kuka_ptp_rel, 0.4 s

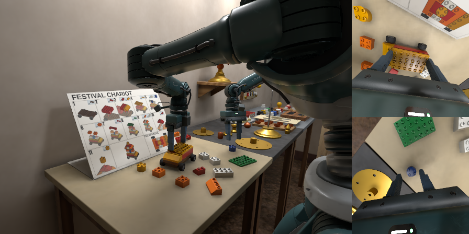R joints 93 63 -123 111 -89 64 -107, 357 -292 65, -15 9 -98, 48 88 0, 45. L joints 78 6 -100 74 -99 76 82, 470 -28 74, 1 0 -100, 19 -98 0, 88. Torso joints 425. Base. Camera -24 586 346, 62 -76 -21, -77 -64 3

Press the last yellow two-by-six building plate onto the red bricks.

R: PTP_REL {A1 -0.08, A2 -0.19, A3 0.04, A4 -0.30, A5 0.19, A6 0.01, A7 -0.16}
L: PTP_REL {A1 -1.04, A2 -0.52, A3 -0.49, A4 -1.44, A5 -0.49, A6 -0.90, A7 -0.64}
L: GRIP(78.5)
